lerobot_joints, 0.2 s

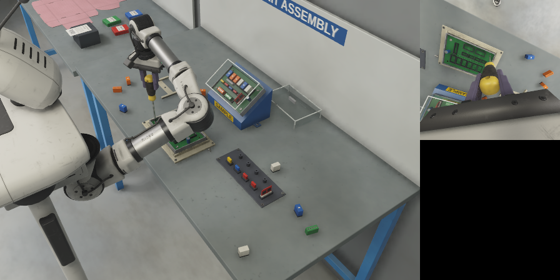R joints 17 108 -69 102 -68 106 -124, 596 275 197, 1 0 -100, -58 81 -1, 31. Torso joints 556. Base. Camera 111 -853 1044, 40 62 -68, 83 -55 -1
{"j1.pos": 17.1, "j2.pos": 107.9, "j3.pos": -68.7, "j4.pos": 102.4, "j5.pos": -67.5, "j6.pos": 106.0, "j7.pos": -123.8, "grip.pos": 28, "t1.pos": 555.7, "forward.pos": 0.0, "left.pos": 0.0, "turn_left.pos": 0.0}

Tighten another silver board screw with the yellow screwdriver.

{"j1.pos": 16.7, "j2.pos": 106.5, "j3.pos": -68.4, "j4.pos": 102.9, "j5.pos": -68.8, "j6.pos": 106.3, "j7.pos": -146.5, "grip.pos": 20, "t1.pos": 555.9, "forward.pos": 0.1, "left.pos": 0.0, "turn_left.pos": 0.0}
